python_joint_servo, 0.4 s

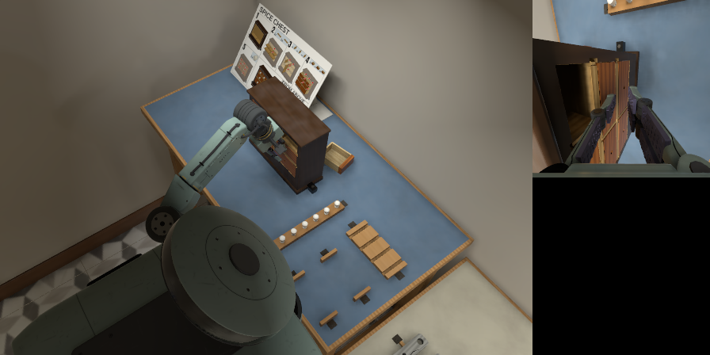R joints -109 98 68 95 -104 -87 -81, 567 437 171, 41 0 -91, -91 0 -41, 22. Torso joints 597. Base. Camera -3 -302 1339, 33 47 -82, 82 -58 0
arm.servo_j([-1.896, 1.708, 1.182, 1.665, -1.824, -1.520, -1.415])
arm.gripper.move(0.022)
torso.move(0.597)
base.move(0.000, 0.000, 0.000)

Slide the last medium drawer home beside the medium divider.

arm.servo_j([-1.883, 1.709, 1.184, 1.657, -1.817, -1.516, -1.420])
arm.gripper.move(0.020)
